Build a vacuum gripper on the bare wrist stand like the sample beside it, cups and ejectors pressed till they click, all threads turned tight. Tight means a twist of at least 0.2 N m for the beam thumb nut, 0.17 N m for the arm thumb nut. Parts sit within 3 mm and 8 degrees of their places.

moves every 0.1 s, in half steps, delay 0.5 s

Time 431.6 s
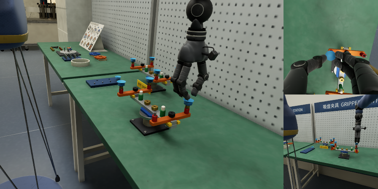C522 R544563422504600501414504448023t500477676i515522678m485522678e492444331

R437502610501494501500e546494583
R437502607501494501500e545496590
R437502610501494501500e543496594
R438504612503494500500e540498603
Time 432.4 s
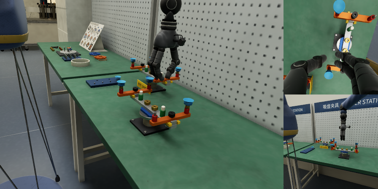C522 R523561461500600499418500442023t500477676i515522678m485522678e511437362

R438514609503494500500
R438516609501494501500
R438516609500494500500e508516619
R438516609501494499500e501516620
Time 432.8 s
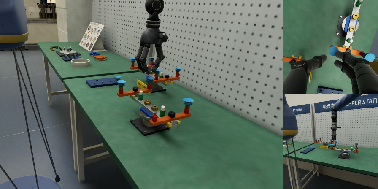C522 R510563485500600499421500439023t500477676i515522678m485522678e519436387

R438516609501494499500e496518617
R437518607501494501500e490526614
R437516607501494501500e483524616
R439516607501494499500e477522615
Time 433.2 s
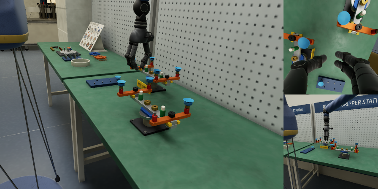C522 R497566509500600499424500435023t500477676i515522678m485522678e524438414

R441518606501494499500e472526612
R445528593e474532594
R454538577503496500500e473534581
R469546552e480542555
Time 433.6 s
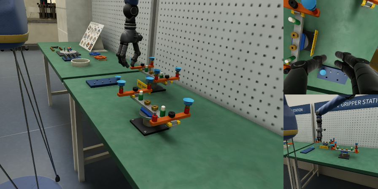C522 R484571533500600499427499432023t500477676i515522678m485522678e522442443

R482546531501498499500
R491536511
R496522504
R497512500
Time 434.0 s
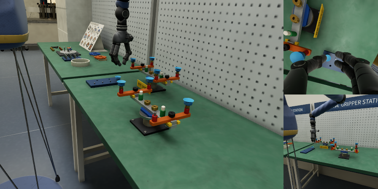C522 R471575555500600499429499429023t500477676i515522678m485522678e516446468

R497508500
R497504500
hold
hold
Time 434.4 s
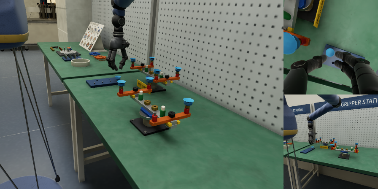C522 R467585563500600499431500428023t500477676i515522678m485522678e513454477

hold
hold
hold
R497500500
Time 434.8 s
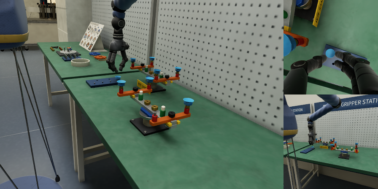C522 R467588563500600500431500428023t500477676i515522678m485522678e513456478

R499500499
hold
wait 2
R499510501
R500524503
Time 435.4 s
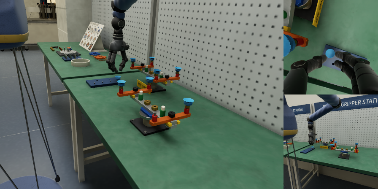C522 R467588563500600500431500428023t500477676i515522678m485522678e513456477

R499528501
R499524501
R499520501
R499514501
R497506500
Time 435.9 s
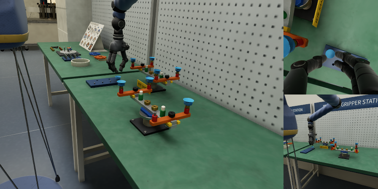C522 R467589563500600500431500428023t500477676i515522678m485522678e513457477

hold
hold
hold
R497498503t500501500
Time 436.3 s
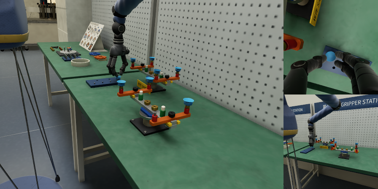C522 R467595563500600500431500428023t500477676i515522678m485522678e512461478

Rt500505500i500496500m500496500
hold
Rt500505500
Rt500505500i500496500m500496500
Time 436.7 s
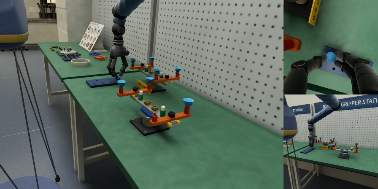C522 R467596563500600500431500428023t500477676i515522678m485522678e512462478

Rt500505500i500496500m500496500
Rt500505500i500496500m500496500
Rt500501499i500499500m500499500
Rt500504498i500498499m500498499
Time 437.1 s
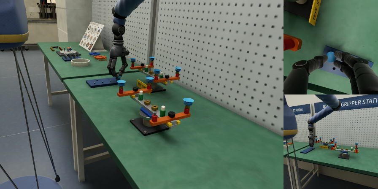C522 R467596563500600500431500428016t500481676i515519678m485519678e512462478

Rt500507497i500495498m500495498
Rt500508497
hold
hold
R497476500
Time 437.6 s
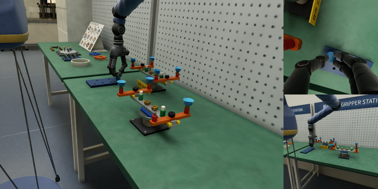C522 R467596563500600500431500428011t500484677i515517678m485517678e512461478

R497450497e504466493
R500426486
R506416466500502500500
R516428435499504501500
R526450409499504501500e530464407
R532470392500506500500e531472393
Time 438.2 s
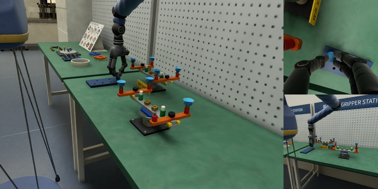C522 R467594563500600500431500428011t500484677i515518678m485518678e513461478

R532478386500506500500
R531482385499506501500
R531480385497506500500
R531480385497506500500e512482376
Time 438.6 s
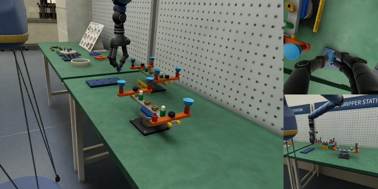C522 R469578555500600500430501429011t500484677i515518678m485518678e516449468

R530480386e504482377
R531480385497504500500e500486367
R532480386499506501500e492490364
R532482386499506501500e485492360
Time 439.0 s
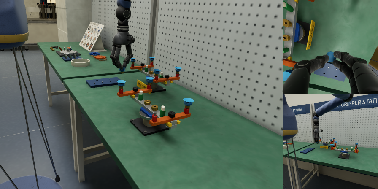C522 R477573531500600501427501432011t500484677i515518678m485518678e523444443

R532480386497506500500e478492364
R532480386497506500500e469496366
R530482386499506499500e461500360
R531482385499506499500e453502357
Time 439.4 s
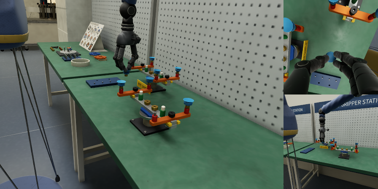C522 R484569505501600501424501435011t500484677i515518678m485518678e524440415

R531482385497506500500e445506359
R531482385497506500500e438512368
R532484386497506500500e431516367
R532484386499506499500e422518372
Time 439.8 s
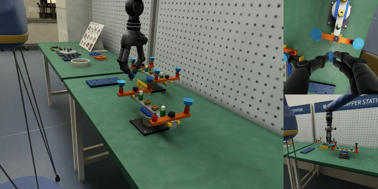C522 R492565480500600500421500438011t500484677i515518678m485518678e519438384

R531484388499506499500e418522382
R531484385497504500500e415528390
R531484388497504500500e413534397
R531486396497506500500e420534413
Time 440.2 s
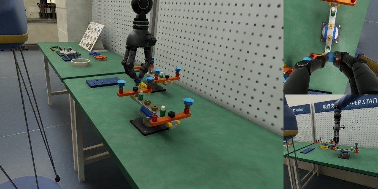C522 R500562454500600501419500442011t500484677i515518678m485518678e507439354

R526488409499506499500e428530433
R522488427499504499500
R514490445
R508502470497502500500
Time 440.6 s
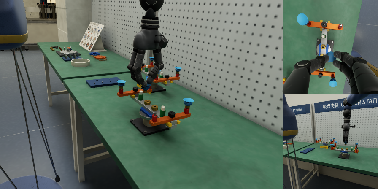C522 R507559429500600501416500445011t500484677i515518678m485518678e489444327

R503512492
R500510503
R497506503
R496502501499500499500
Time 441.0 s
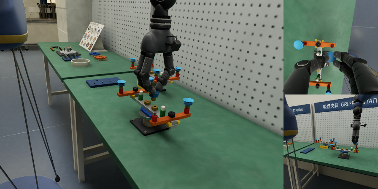C522 R513557408500600501414500448011t500484677i515518678m485518678e473451311

R496500501
hold
R497498500
hold
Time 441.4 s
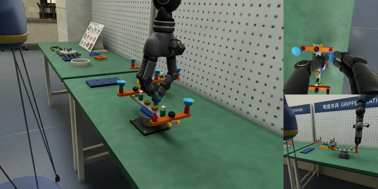C522 R515559404499600500414500449011t500484677i515518678m485518678e471452309

hold
hold
hold
hold
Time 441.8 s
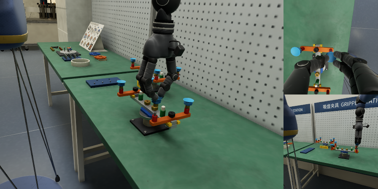C522 R515560404500600500414500449011t500484677i515518678m485518678e471452310

R496496504
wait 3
R496508501501500499500
R494520500503500497500
R494522500502500496500
R497518500
